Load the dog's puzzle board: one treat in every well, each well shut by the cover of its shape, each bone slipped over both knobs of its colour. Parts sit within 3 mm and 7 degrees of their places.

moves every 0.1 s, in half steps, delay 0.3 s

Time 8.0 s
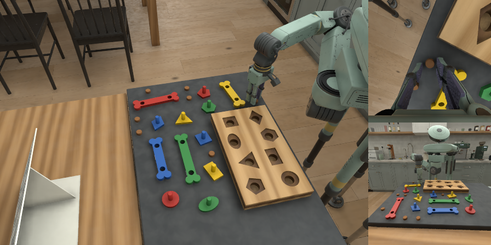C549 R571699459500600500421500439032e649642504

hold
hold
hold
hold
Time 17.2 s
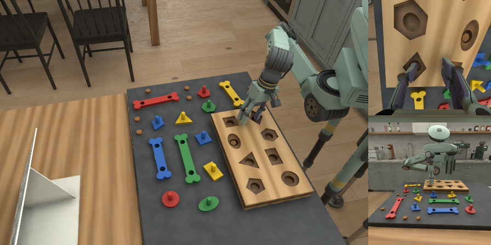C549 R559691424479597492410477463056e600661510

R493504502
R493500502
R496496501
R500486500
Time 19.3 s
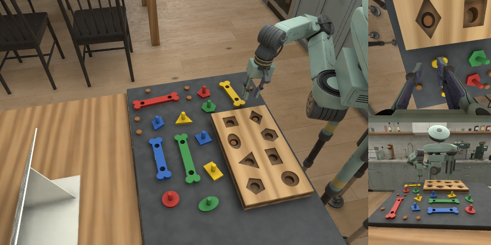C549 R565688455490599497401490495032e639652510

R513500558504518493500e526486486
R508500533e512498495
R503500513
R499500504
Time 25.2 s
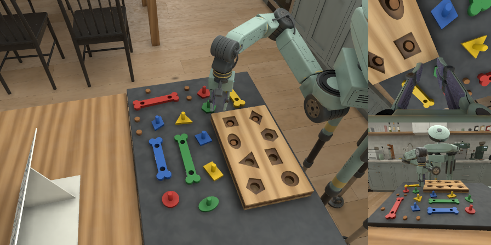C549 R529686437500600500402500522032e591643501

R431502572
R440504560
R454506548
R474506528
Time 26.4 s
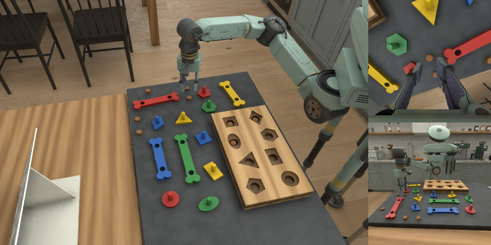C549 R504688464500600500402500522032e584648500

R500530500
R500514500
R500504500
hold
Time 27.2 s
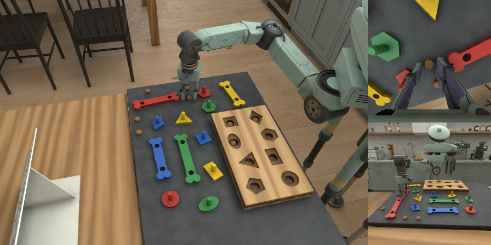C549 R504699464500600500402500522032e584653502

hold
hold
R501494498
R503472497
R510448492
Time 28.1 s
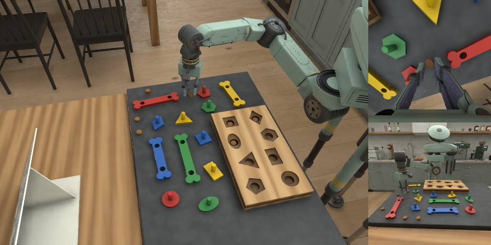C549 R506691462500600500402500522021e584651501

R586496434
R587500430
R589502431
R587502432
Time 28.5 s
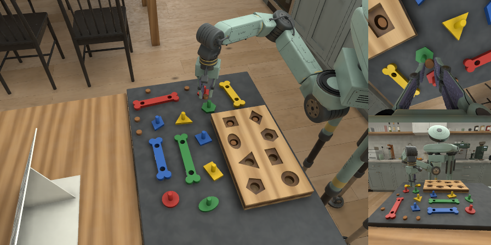C549 R522685449499600501402499522021e591645502

R590500429
R590500429
R590500429
R587502430e488488491
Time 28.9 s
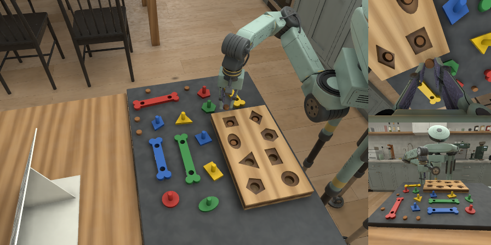C549 R541685435499600501402499522021e597642503

R587504430e472498488
R584506434e457504484
R573514443e449506482
R556522455e459500483
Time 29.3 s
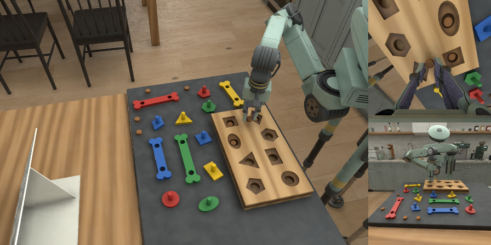C549 R560685419499600501402499522021e597637501

R532522473e472506490
R513518491e478518498
R501512498e481524503
Re481524501
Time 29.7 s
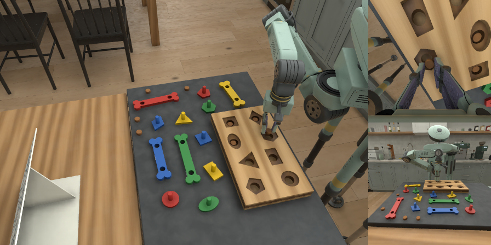C549 R574688408499600501402499522021e588637497

R500502500
R500502500
hold
hold
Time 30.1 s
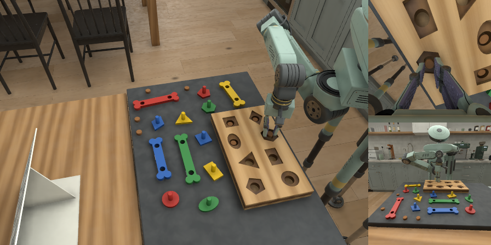C549 R575690408500600500402500522021e584641497

R500500500500500500507
hold
hold
hold
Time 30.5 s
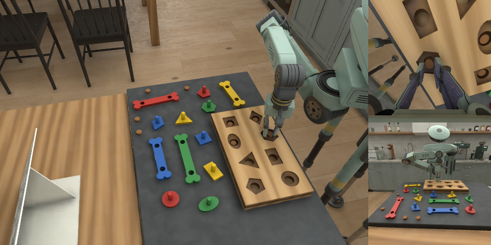C549 R575691408500600500402500522021e584641497

R498498501500500500504
R489486511
R474474526500502500500
R452478547500504500500
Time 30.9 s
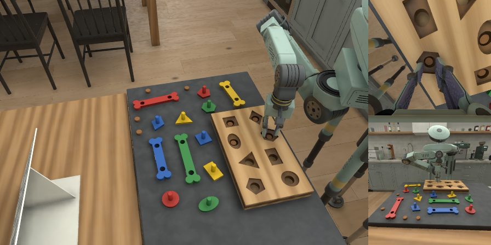C549 R575691408500600500402500522029e584641497

R435490563500504500500
R427498571500504500500e550514528
R427500571502506501500e548502521
R424498573501506502500e544494514
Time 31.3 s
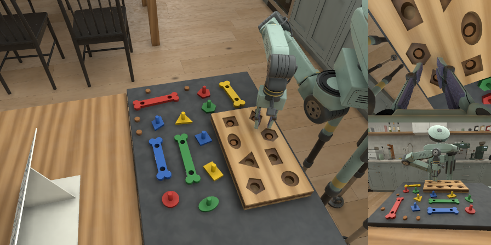C549 R567686415500600500403500524032e587645500

R424500573501504502500e539490509
R426500573501504502500e522496504
R425500571501506502500
R425500571501506502500
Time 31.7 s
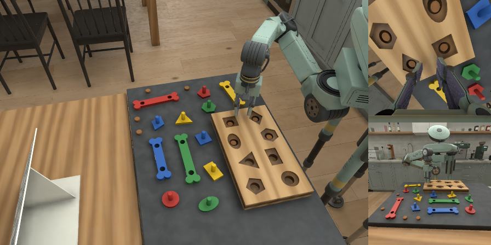C549 R551686431501600499404501527032e596648505

R426502573502504501500e505482495
R424502575502504501500e502476492
R424498575501506502500e488490492
R424500573501506502500
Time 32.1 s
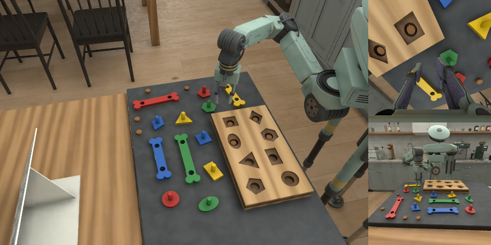C549 R535686446501600499405501531032e599649506

R425500569501504502500
R425500569501504502500
R427502569502506501500
R436504561
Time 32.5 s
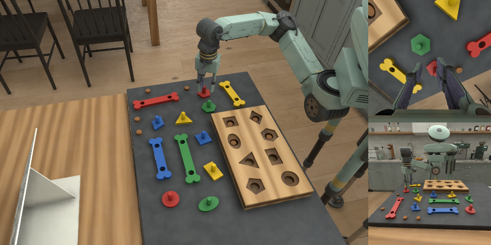C549 R519686463501600499406501535032e596647505

R450506547501502502500
R470506527
R487504511
hold
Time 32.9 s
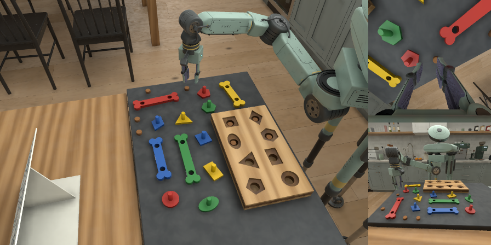C549 R504687477501600499407501537032e588648502

R498500499
hold
hold
hold
hold
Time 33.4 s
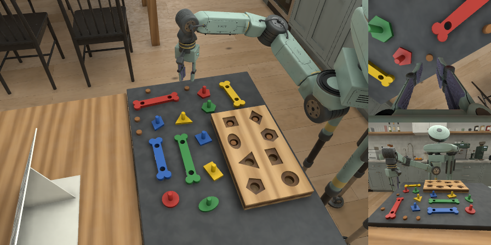C549 R502687479500600500407500538032e586649502

R501520498
R501540498
R500550500
R499546502
R500532500
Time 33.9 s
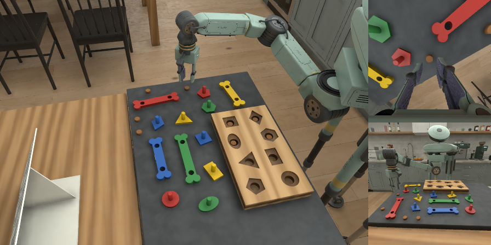C549 R502690479500600500407500538032e586650502

R500516500
hold
hold
R500500500500500500486
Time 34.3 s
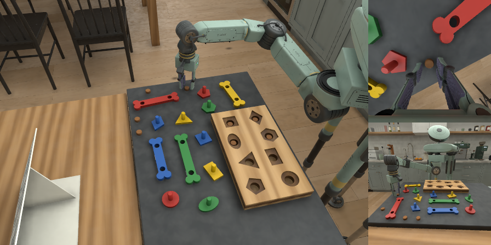C549 R502699479500600500407500538032e587654504

hold
hold
hold
hold
hold
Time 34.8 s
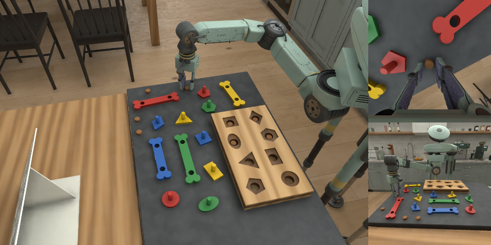C549 R502699479500600500407500538024e587655504

R500494500
R503472497
R508448488
R519438462
R532444436
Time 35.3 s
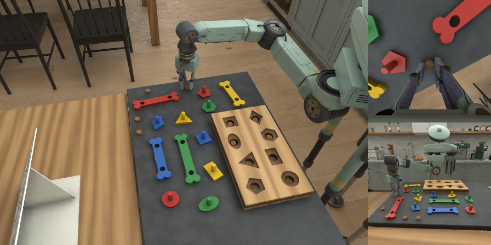C549 R502698479500600500407500538021e587654504

R543464416
R549486410
R551496404
R550500406
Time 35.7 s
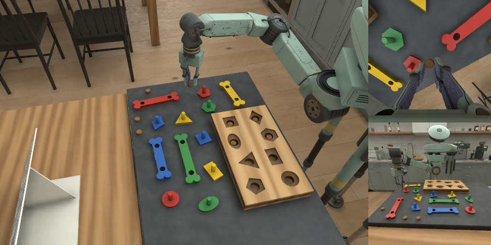C549 R507686469500600500407500538021e588648502

R551500404
R548500405
R549500403
R548502405
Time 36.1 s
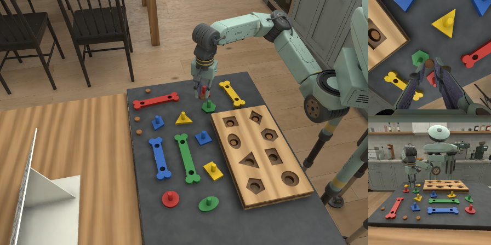C549 R518685448499600500407499538021e589644501

R551500402
R551500404e460492473
R551500404e448504469
R548502405e446498461
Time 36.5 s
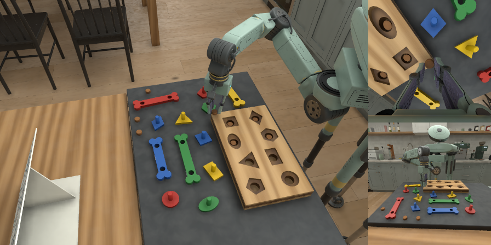C549 R529685427500600500407500538021e586640497

R548500405e436506454
R548500405e434506447
R548502407e429510439
R548504407e435502433
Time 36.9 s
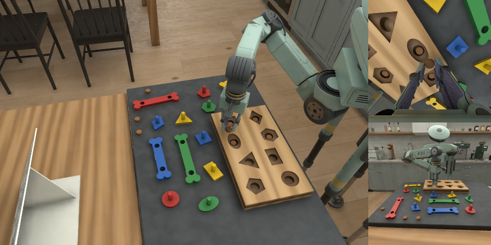C549 R540685406500600501407499538021e576638490

R540514420e447500436
R531524438e451518445
R518522465e467524470
R507518489e488516492
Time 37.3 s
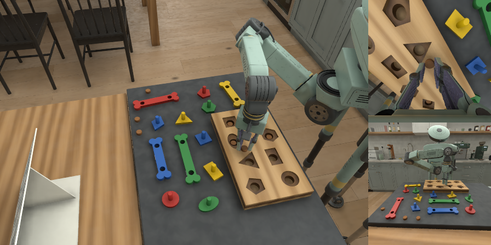C549 R550686386500600500407500538021e561638477

R500512500e498508501
Re499504502
R499502502500500500500
hold
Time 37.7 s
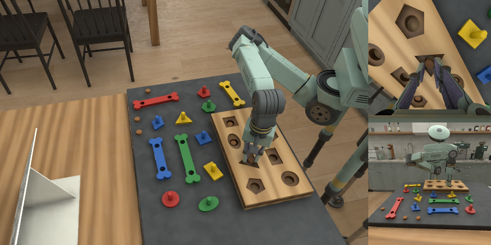C549 R554690380500600500407500538021e554641469

hold
hold
R500500500500500500507
hold
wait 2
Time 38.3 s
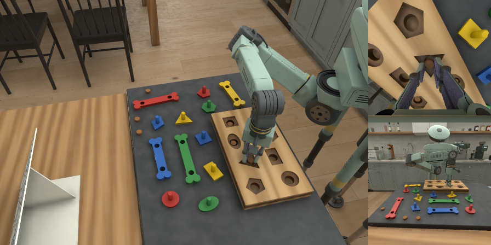C549 R554691380500600500407500538021e554642470

R491492504500500500504
R475480510
R452476518
R424484529
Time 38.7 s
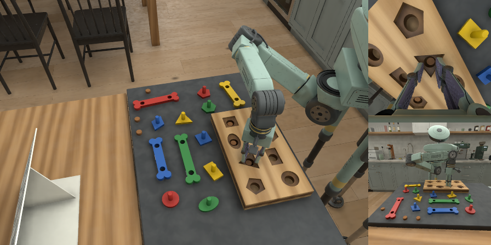C549 R554691380500600500407500538028e554642470

R407494537
R403498538
R403500538
R401500537
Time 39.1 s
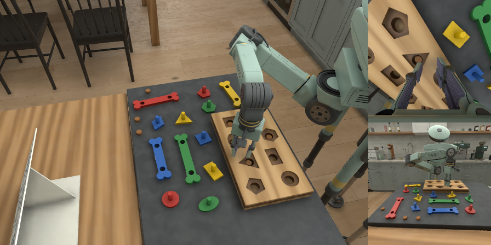C549 R543686384500600500407500538032e555643472

R401502537
R403500538
R403500538
R403500536
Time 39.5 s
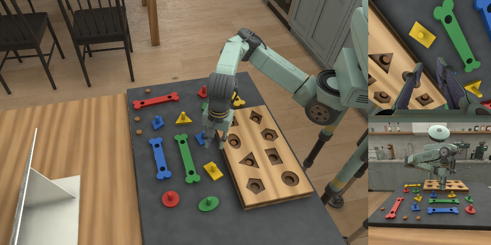C549 R522686392501600500407501538032e554647474

R403502536
R398502539
R401500537
R403500536
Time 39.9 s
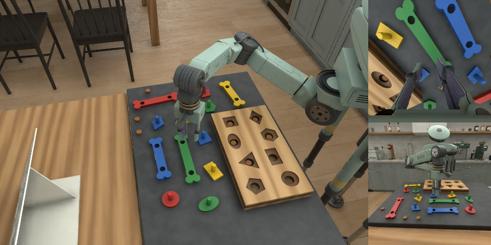C549 R501686400501600500407501538032e552649471

R399500537
R401502535
R411504532
R422504527
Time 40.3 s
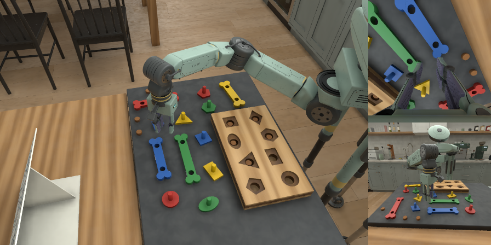C549 R479686409501600499408501538032e547650463

R445504520
R473504509
R489504501
R496502499
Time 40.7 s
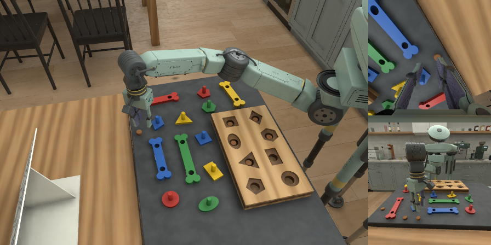C549 R460687416501600499408502538032e540651447

hold
hold
hold
hold
